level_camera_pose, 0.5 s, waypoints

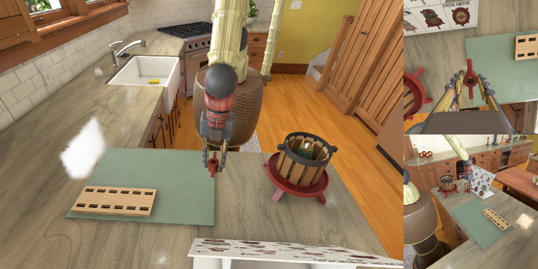R 45 480 466, -2 100 -1, -99 -1 12, 32. Base. Camera 653, 1 62 79, 100 -1 0
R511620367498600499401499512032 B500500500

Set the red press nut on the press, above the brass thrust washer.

R557604375500600500401500512000
